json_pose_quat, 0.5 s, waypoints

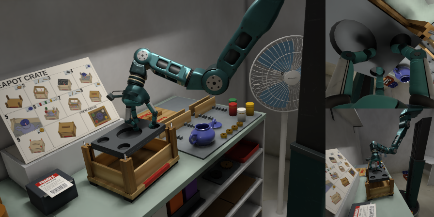R 392 345 168, 1 -1 -100, 36 -93 1, 46, tips 0 -19 151, 31 18 152, -34 19 152. Base. Camera -505 752 619, 81 -46 -37, -53 -84 -11
{"arm": {"position": [0.392, 0.345, 0.168], "rotation": [0.005, 0.983, 0.183, 0.003], "gripper": 0.046, "thumb": [0.000, -0.019, 0.151], "index": [0.031, 0.018, 0.152], "middle": [-0.034, 0.019, 0.152]}, "base": [0.000, 0.000, 0.000]}

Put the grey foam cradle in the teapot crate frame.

{"arm": {"position": [0.392, 0.346, 0.117], "rotation": [-0.002, 0.984, 0.179, 0.006], "gripper": 0.031, "thumb": [0.000, -0.006, 0.145], "index": [-0.011, 0.000, 0.128], "middle": [0.007, 0.001, 0.130]}}
